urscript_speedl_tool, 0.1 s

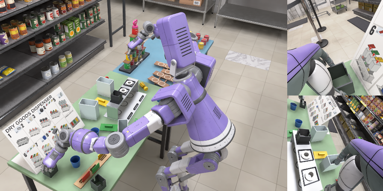R -40 937 1562, 0 100 0, -92 0 -39, 35, tips 15 12 124, 15 81 125, 6 44 74, -10 40 66. L -470 1196 857, -27 95 15, 48 0 88, 41, tips 15 -7 125, 15 -82 126, 6 -44 74, -10 -41 66. Base. Camera 1248, 2 63 78, 100 -3 0

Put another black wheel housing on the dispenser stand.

speedl(in_tool([0.000, 0.000, 0.000, 0.00, 0.00, 0.00]), a=5) # right
rq_move(163) # right
set_thumb([0.000, 0.000, 0.000]) # right
set_index([0.000, 0.000, 0.000]) # right
set_middle([0.000, 0.000, 0.000]) # right
set_ring([0.000, 0.000, 0.000]) # right
speedl(in_tool([0.000, 0.000, 0.000, 0.00, 0.00, 0.00]), a=5) # left
rq_move(158) # left
set_thumb([-0.002, -0.013, 0.000]) # left
set_index([0.000, 0.014, 0.000]) # left
set_middle([0.000, 0.000, 0.000]) # left
set_ring([0.000, 0.000, 0.000]) # left
set_base([0.000, 0.000, 0.00])
